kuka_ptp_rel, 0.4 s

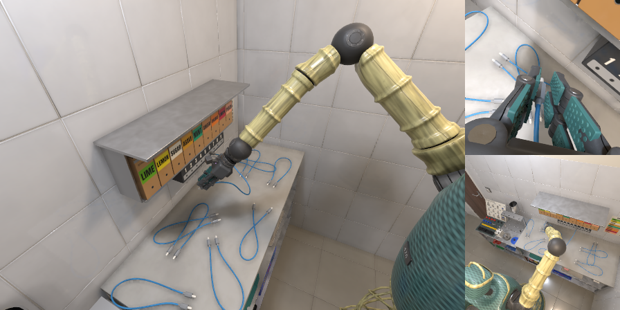R joints 133 14 24 103 -118 -12 -94, 885 -75 298, 61 25 -75, 43 -90 4, 16. Torso joints 782. Base. Camera 462 489 919, 37 -73 -57, -90 -44 -2

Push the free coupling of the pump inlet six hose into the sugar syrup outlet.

PTP_REL {A1 -2.71, A2 5.31, A3 10.69, A4 2.71, A5 -17.26, A6 -23.91, A7 19.24}
GRIP(0.0)
